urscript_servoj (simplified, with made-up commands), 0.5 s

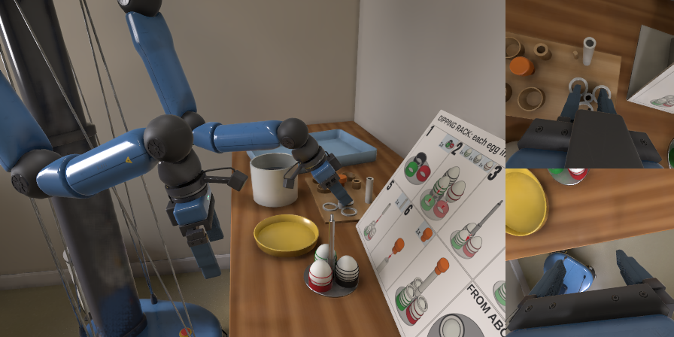R joints -22 18 94 5 -102 160, 533 -13 97, 13 14 -98, 69 -73 -1, 94. L joints 13 10 88 -19 -69 34, 581 397 42, 41 40 -82, 70 -71 0, 34. Torso joints 751. Base. Camera 934 -320 463, -63 67 -39, 75 66 -7
right: servoj([-0.3840, 0.3180, 1.6342, 0.0827, -1.7750, 2.7912])
right: rq_move(0)
left: servoj([0.2200, 0.1768, 1.5438, -0.3296, -1.2012, 0.5924])
left: rq_move(162)
set_torso([0.751])
set_base([0.000, 0.000, 0.0000])

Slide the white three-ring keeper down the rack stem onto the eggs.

right: servoj([-0.3840, 0.3184, 1.6334, 0.0827, -1.7748, 2.7912])
left: servoj([0.2201, 0.1775, 1.5120, -0.3341, -1.1728, 0.6035])
left: rq_move(217)
set_base([0.000, 0.000, -0.0001])
